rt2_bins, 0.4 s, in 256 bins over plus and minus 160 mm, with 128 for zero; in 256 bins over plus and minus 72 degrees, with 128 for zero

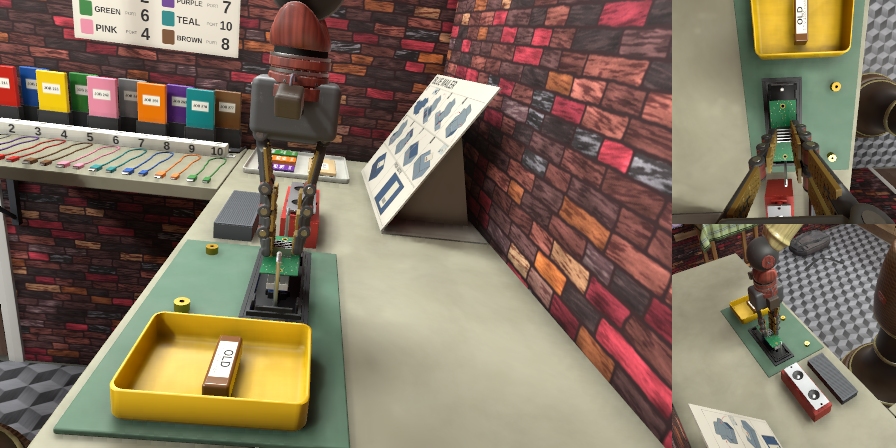R 681 139 75, -1 0 -100, -93 -36 1, 21. Camera 884 -328 286, -27 90 -35, 94 33 12

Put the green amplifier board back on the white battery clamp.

0 127 128 126 128 128 128 236
